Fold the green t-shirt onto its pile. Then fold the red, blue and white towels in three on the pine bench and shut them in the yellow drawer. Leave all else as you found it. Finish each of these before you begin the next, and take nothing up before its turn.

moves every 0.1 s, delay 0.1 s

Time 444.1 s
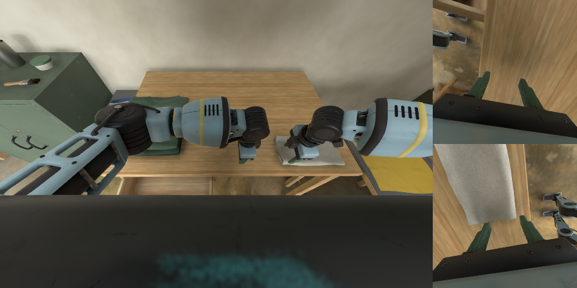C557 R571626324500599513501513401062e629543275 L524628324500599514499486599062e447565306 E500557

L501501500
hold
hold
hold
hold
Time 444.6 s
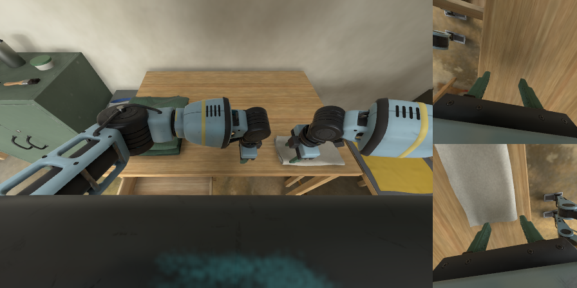C557 R572626324500599514501514401062e630543275 L524628324500599514499486599062e448565305 E500557

B500499500
B500495500
B500490500
B500484500
B500479500
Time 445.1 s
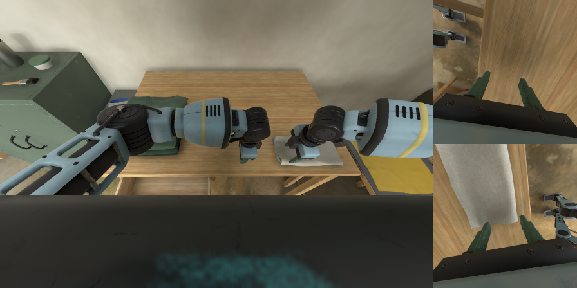C557 R572626324500599514501514401062e629543275 L525628324500599514499486599062e448565305 E500557

B500475500
R501500500 B500472500
B500468500
B500466500
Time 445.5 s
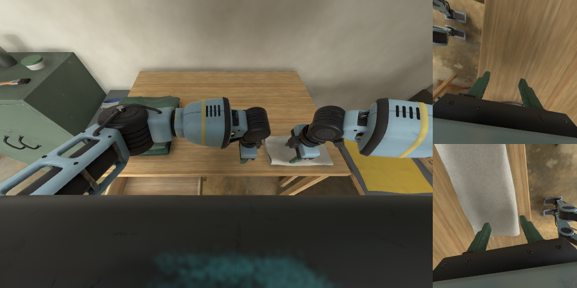C557 R572626324500599514501514401062e628543275 L524628324500599514499486599062e446565305 E500557

B500464500
B500463500
B500463500
B500464500
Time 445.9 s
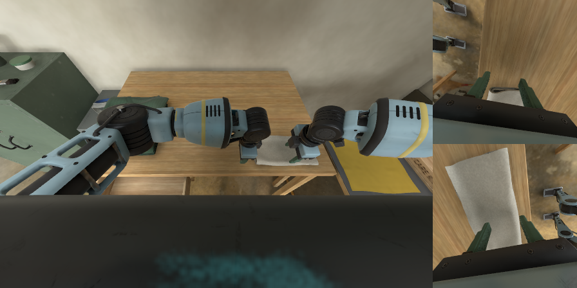C557 R572626324500599514501514401062e628543275 L524628324500599514499486599062e446565305 E500557

B500466500
B500468500
B500471500
B500475500
